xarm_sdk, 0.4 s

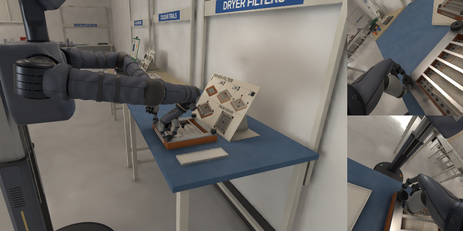R 518 -52 921, 0 0 -100, -98 18 0, 7, tips 7 31 122, 27 62 124, 6 43 69, -10 41 61, -21 39 56. L 510 177 922, 0 0 -100, -25 -97 0, 13, tips 14 -28 124, 15 -66 125, 6 -45 63, -10 -43 56, -22 -42 51. Base. Camera 236 -964 1388, 29 89 -36, 95 -31 0
right.set_servo_cartesian([518.1, -52.3, 920.8, 179.9, 0.1, -100.2])
right.set_gripper_position(63)
right.move_thumb(7.1, 30.7, 122.3)
right.move_index(26.6, 62.2, 124.1)
right.move_middle(6.2, 43.4, 69.5)
right.move_ring(-10.0, 40.5, 61.4)
right.move_little(-20.9, 39.4, 56.1)
left.set_servo_cartesian([510.0, 177.0, 921.7, 179.9, -0.1, -14.7])
left.set_gripper_position(114)
left.move_thumb(13.6, -28.0, 123.9)
left.move_index(14.9, -66.4, 124.8)
left.move_middle(6.3, -45.3, 63.2)
left.move_ring(-9.9, -42.9, 56.4)
left.move_little(-22.1, -42.0, 51.3)
base.move(0.0, 0.0, 0.0)

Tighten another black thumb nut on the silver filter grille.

right.set_servo_cartesian([517.3, -53.1, 920.9, 180.1, 0.0, -133.6])
right.set_gripper_position(0)
right.move_thumb(23.1, 62.4, 108.9)
right.move_index(20.5, 35.2, 111.3)
right.move_middle(6.2, 43.4, 65.5)
right.move_ring(-9.9, 41.4, 57.1)
right.move_little(-20.7, 39.4, 52.8)
left.set_servo_cartesian([510.1, 177.4, 921.5, 180.0, -0.1, -48.3])
left.set_gripper_position(0)
left.move_thumb(16.8, -44.1, 119.9)
left.move_index(17.9, -50.5, 120.8)
left.move_middle(6.3, -45.3, 63.6)
left.move_ring(-9.9, -43.1, 56.2)
left.move_little(-21.8, -42.0, 51.2)
base.move(0.3, 0.0, 0.0)
